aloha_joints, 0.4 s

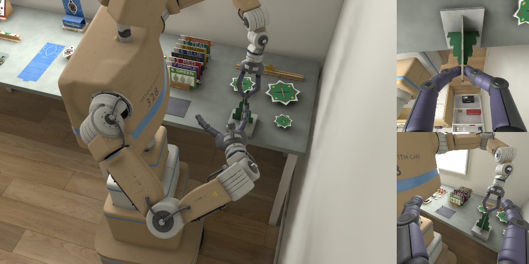R joints 55 37 -34 95 -75 48 130, 329 -89 390, -36 93 -7, 93 36 5, 126, tips 0 -74 146, 0 74 147. L joints 107 40 -120 100 -53 22 -37, 389 220 178, -8 -33 -94, 98 -17 -3, 0, tips 0 7 145, 0 -7 146. Torso joints 513. Base. Camera 400 -906 1293, -11 63 -77, 98 17 0
[1.859, 0.691, -2.094, 1.750, -0.928, 0.379, -0.638, 0.00, 0.000, 0.007, 0.145, 0.000, -0.007, 0.146, 0.951, 0.652, -0.594, 1.662, -1.304, 0.844, 2.269, 1.00, 0.000, -0.074, 0.146, 0.000, 0.074, 0.147, 0.513, 0.000, 0.000, 0.000]

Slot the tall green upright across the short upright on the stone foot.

[1.860, 0.692, -2.094, 1.751, -0.928, 0.379, -0.638, 0.21, 0.000, 0.026, 0.146, 0.000, -0.025, 0.146, 0.951, 0.652, -0.594, 1.662, -1.304, 0.845, 2.269, 1.00, 0.000, -0.074, 0.146, 0.000, 0.074, 0.147, 0.513, 0.000, 0.000, 0.000]
